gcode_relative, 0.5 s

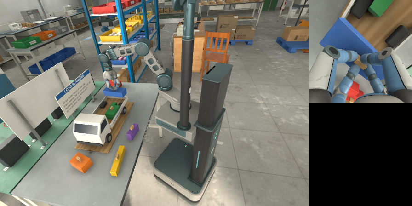R 584 166 194, 1 0 -100, 95 32 1, 23, tips 0 -22 155, 13 0 152, 0 21 156, -12 0 153. Base. Camera -388 789 848, 53 -59 -61, -79 -61 -8

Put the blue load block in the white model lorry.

G91 G1 X-9.2 Y19.2 Z-14.7 A0.2 B0.2 C5.4 S8.5
